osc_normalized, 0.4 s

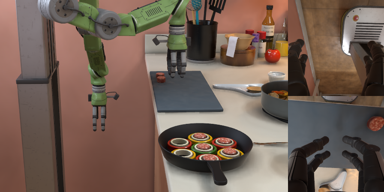R 399 -11 992, 0 -1 -100, -9 100 -1, 27, tips 18 -21 146, 18 21 146, -18 21 147, -18 -21 147. L 86 284 679, 0 0 -100, 0 -100 0, 126, tips 18 74 147, 18 -74 147, -18 -74 147, -18 74 147. Base. Camera 211 -1710 1455, 4 95 -31, 100 -4 0

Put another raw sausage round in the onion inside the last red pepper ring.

[-0.246, 0.475, -0.043, 0.000, 0.000, 0.000, 0.57, 0.000, 0.000, 0.000, 0.000, 0.000, 0.000, 0.000, 0.000, 0.000, 0.000, 0.000, 0.000, -0.001, 0.002, -0.001, 0.000, 0.000, 0.000, -1.00, 0.000, 0.000, 0.000, 0.000, 0.000, 0.000, 0.000, 0.000, 0.000, 0.000, 0.000, 0.000, 0.000, 0.000, 0.000]
